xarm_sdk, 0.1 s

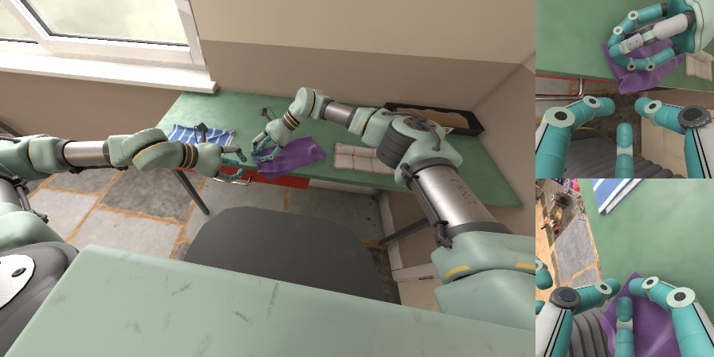R 511 126 759, -33 62 -71, 33 -62 -71, 12, tips 0 -14 147, 12 7 147, -12 7 146. L 415 160 811, 48 -57 -67, 43 -51 74, 25, tips 0 21 146, 17 -11 146, -17 -10 147. Base. Head 10 56. Camera 95 14 1244, 55 10 -83, 17 -98 0
right.set_servo_cartesian([510.6, 126.3, 759.1, -135.0, 0.0, 28.2])
right.set_gripper_position(71)
right.move_thumb(0.0, -14.2, 146.9)
right.move_index(12.2, 6.9, 146.8)
right.move_middle(-11.8, 6.7, 146.5)
left.set_servo_cartesian([414.9, 160.1, 811.0, 132.1, 0.0, 40.3])
left.set_gripper_position(149)
left.move_thumb(0.0, 20.8, 146.2)
left.move_index(17.4, -10.6, 146.4)
left.move_middle(-17.4, -10.1, 146.6)
base.move(0.0, 0.0, 0.0)
head.move(10.0, 56.0)

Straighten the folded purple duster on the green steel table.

right.set_servo_cartesian([510.0, 125.6, 757.7, -135.1, 0.2, 28.2])
right.set_gripper_position(86)
right.move_index(12.3, 9.0, 147.5)
right.move_middle(-13.4, 9.1, 147.8)
left.set_servo_cartesian([415.3, 159.3, 809.5, 132.1, 0.0, 40.3])
left.set_gripper_position(145)
left.move_thumb(0.0, 20.6, 146.4)
left.move_index(17.4, -10.7, 146.3)
left.move_middle(-17.7, -10.5, 146.8)
